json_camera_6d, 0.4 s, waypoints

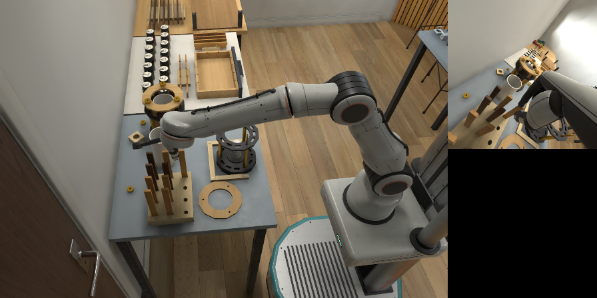R -163 7 1142, -1 61 80, -21 -78 59, 2, tips 22 49 177, 23 84 178, 9 62 105, -14 57 93, -30 56 84. Base. Camera 1950, 0 -64 -77
{"arm": {"position": [-0.163, 0.007, 1.142], "rotation": [-0.978, 0.164, -0.133, -0.211, -0.778, 0.591], "gripper": 0.002, "thumb": [0.022, 0.049, 0.177], "index": [0.023, 0.084, 0.178], "middle": [0.009, 0.062, 0.105], "ring": [-0.014, 0.057, 0.093], "little": [-0.030, 0.056, 0.084]}, "base": [0.000, 0.000, 0.000]}

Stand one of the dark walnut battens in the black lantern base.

{"arm": {"position": [-0.196, 0.022, 1.140], "rotation": [-0.994, 0.085, -0.071, -0.111, -0.798, 0.593], "gripper": 0.004, "thumb": [0.022, 0.048, 0.177], "index": [0.022, 0.085, 0.178], "middle": [0.009, 0.062, 0.105], "ring": [-0.014, 0.057, 0.093], "little": [-0.029, 0.056, 0.084]}, "base": [0.000, 0.000, 0.000]}
